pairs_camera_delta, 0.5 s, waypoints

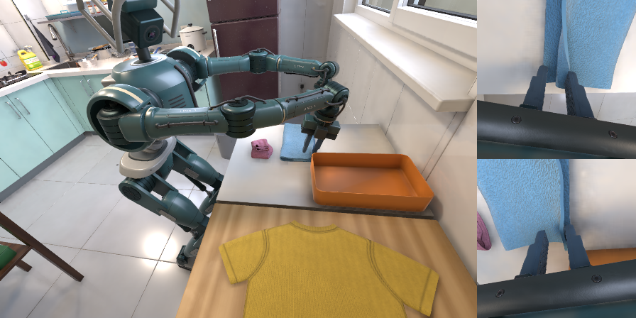R 254 -33 758, -13 75 65, 97 24 -9, 24. L 305 -159 907, -16 83 53, -96 -27 12, 24. Base. Camera 1269, -12 -78 -62

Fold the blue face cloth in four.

R: position x=-54 y=-31 z=-56 rotation rx=-1.9 ry=+5.2 rz=-6.1 | L: position x=-25 y=-10 z=-52 rotation rx=+0.2 ry=-8.8 rz=-19.0 | base forward=+0 left=+0 turn_left=+0.0
